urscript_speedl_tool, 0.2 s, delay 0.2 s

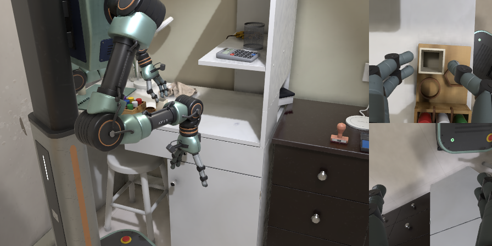R 2 699 1088, 0 100 0, -64 0 77, 126, tips 0 -75 146, 12 74 147, -12 74 147. L -120 623 1589, 37 92 -16, -42 1 -91, 49, tips 0 34 146, 12 -32 146, -12 -32 147. Base. Camera 1462, -1 43 90, 100 2 0

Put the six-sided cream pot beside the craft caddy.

speedl(in_tool([0.000, 0.000, 0.000, 0.00, 0.00, 0.00]), a=5) # right
rq_move(0) # right
set_thumb([0.000, 0.000, 0.000]) # right
set_index([0.000, 0.000, 0.000]) # right
set_middle([0.000, 0.000, 0.000]) # right
speedl(in_tool([-0.192, -0.087, -0.105, 0.06, 0.08, -0.15]), a=5) # left
rq_move(151) # left
set_thumb([0.000, 0.000, 0.000]) # left
set_index([0.000, 0.000, 0.000]) # left
set_middle([0.000, 0.000, 0.000]) # left
set_base([0.000, 0.000, 0.00])
